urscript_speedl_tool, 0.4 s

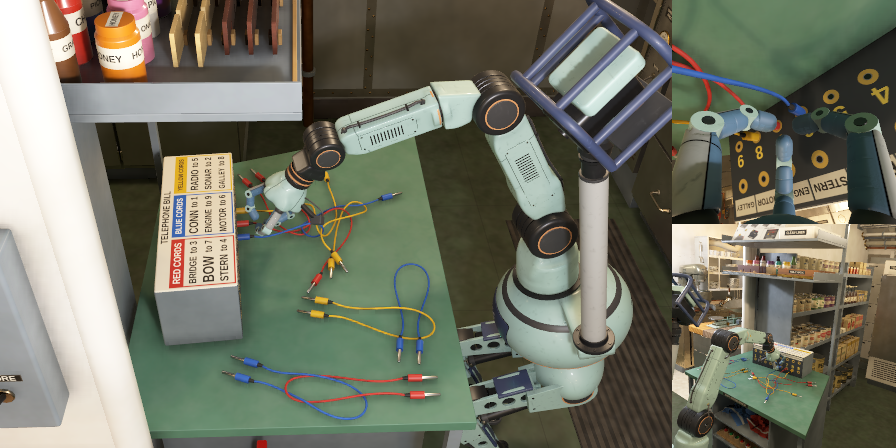R -148 1046 1212, -55 83 1, -73 -47 -49, 18, tips 0 -17 133, 13 11 132, -15 9 132. Base. Camera 1112, 1 65 76, 100 -2 0

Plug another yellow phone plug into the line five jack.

speedl(in_tool([-0.009, 0.011, -0.078, 0.09, 0.24, -0.26]), a=5)
rq_move(222)
set_thumb([0.000, 0.000, 0.000])
set_index([0.002, -0.003, 0.000])
set_middle([0.000, 0.000, 0.000])
set_base([0.000, 0.000, 0.000])
